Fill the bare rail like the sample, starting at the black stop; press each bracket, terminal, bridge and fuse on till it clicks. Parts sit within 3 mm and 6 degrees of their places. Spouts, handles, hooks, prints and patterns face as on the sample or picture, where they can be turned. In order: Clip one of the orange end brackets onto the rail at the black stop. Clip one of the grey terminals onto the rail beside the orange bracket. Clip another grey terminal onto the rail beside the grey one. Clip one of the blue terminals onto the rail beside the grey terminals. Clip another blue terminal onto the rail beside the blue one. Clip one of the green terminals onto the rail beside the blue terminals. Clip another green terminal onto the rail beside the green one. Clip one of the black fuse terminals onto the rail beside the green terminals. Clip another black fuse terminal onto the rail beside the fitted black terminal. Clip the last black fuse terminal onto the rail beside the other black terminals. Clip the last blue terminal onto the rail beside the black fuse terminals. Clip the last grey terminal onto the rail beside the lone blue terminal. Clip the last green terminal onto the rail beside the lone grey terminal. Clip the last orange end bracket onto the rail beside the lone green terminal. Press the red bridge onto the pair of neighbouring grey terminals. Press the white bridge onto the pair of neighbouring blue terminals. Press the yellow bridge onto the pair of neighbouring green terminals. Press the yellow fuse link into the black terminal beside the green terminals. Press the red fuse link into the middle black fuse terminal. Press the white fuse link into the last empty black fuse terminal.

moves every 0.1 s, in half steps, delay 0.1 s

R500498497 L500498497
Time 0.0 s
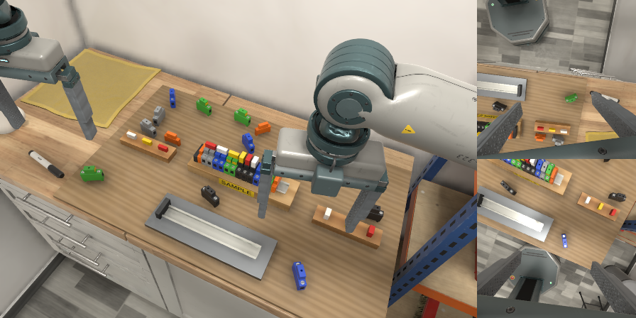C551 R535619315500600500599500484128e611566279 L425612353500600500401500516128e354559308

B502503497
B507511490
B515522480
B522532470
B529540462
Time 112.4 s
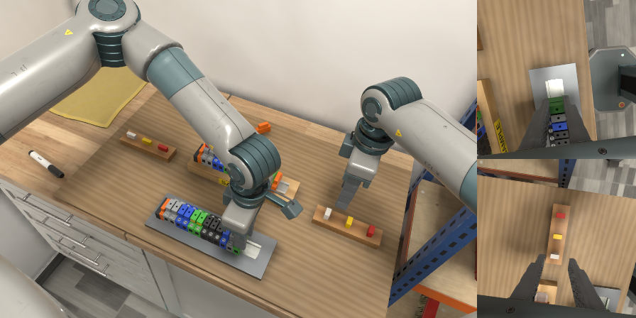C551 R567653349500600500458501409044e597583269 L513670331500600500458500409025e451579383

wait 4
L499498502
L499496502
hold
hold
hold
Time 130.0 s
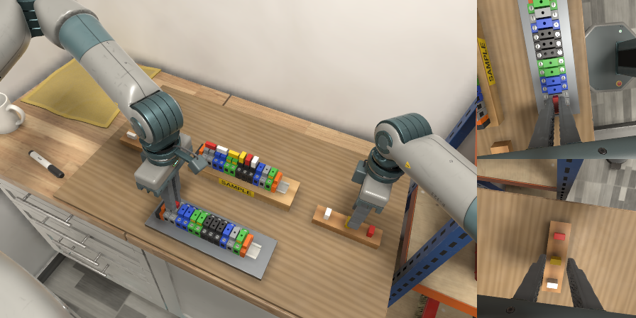C551 R577668345501600500458500409039e599591263 L473666349499600500458500409009e409576399

hold
L498498499500500500513
L498500499
hold
L498496499
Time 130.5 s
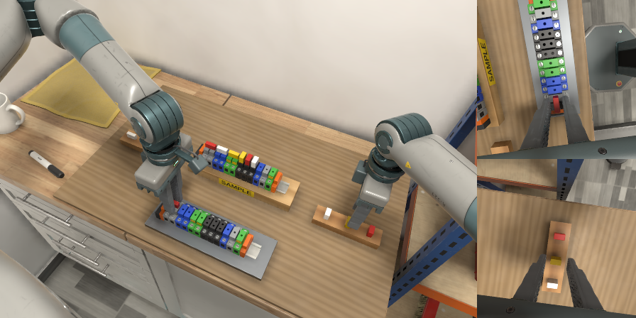C551 R577668345501600500458500409039e599591263 L473666349499600500458500409022e409575399

L498482499
L496466502500500500506
L484450521
L469446544
L445462579
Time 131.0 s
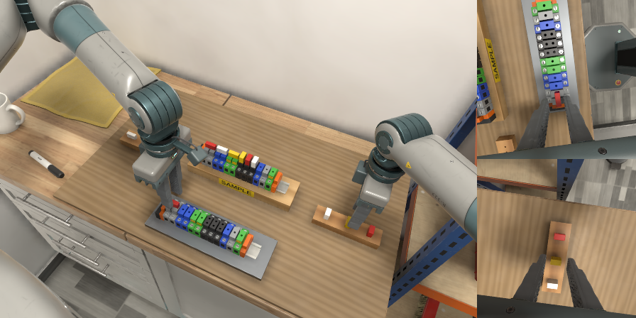C551 R577668345500600500458500409039e599591263 L472660351499600500458500409028e407573399

L429486607e371500508
L419508624e361518505
L415518629e367522497
L417524627e378530493
L417524627e387528487
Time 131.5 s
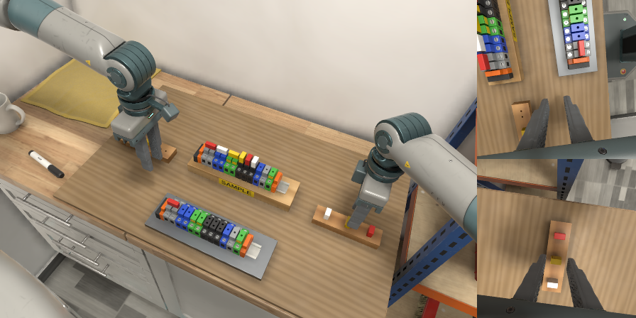C551 R577668345501600500458500409039e599591263 L456658376499600500458499409028e380573400

L417526627e399528484
L418526626e413526482
L424528618e432526484
L433530602e450526487
L452532574e470524493
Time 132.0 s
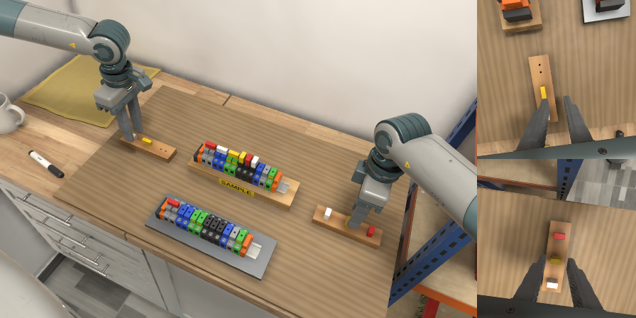C551 R577668345501600500458500409039e599591263 L439665403499600499458499409028e358578397

L470530543e487520498
L487520518e497510500
hold
hold
hold
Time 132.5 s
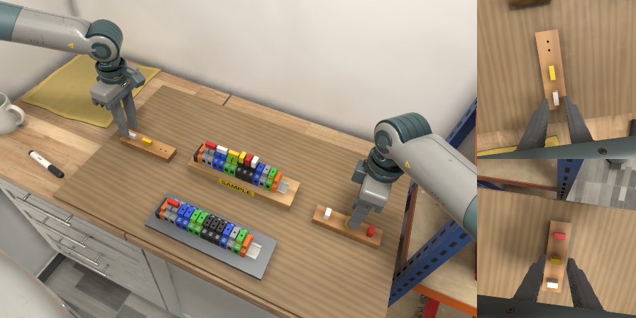C551 R577668345501600500458500409039e599590263 L434670411499600500458499409028e353582395

hold
hold
hold
L502498497
hold
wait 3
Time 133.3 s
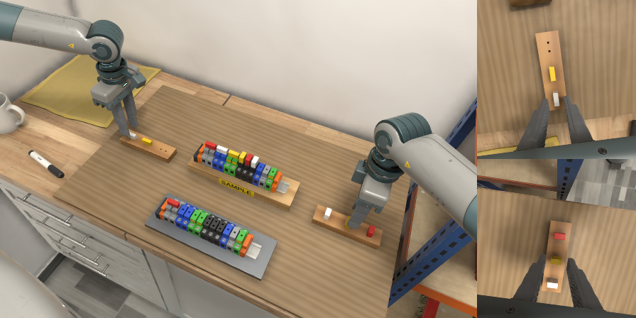C551 R577668345501600500458500409039e599590263 L434670411499600500458500409028e353582396

L498512499500502500500
L498524499
L497534498500502500500
L498532499
L498522499
L500512497501500498472
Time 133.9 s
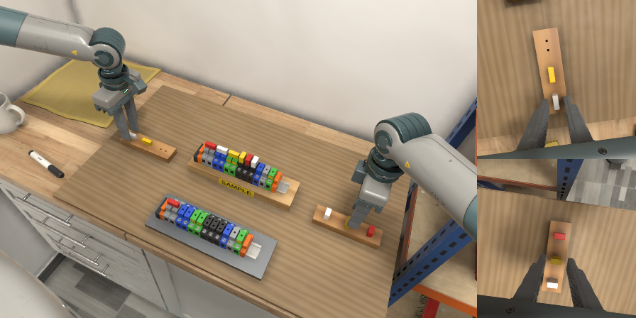C551 R577668345501600500458500409039e599590263 L434675411499600500457499410028e354584396

L500504497
hold
hold
L498498499
L498486499
L501468496
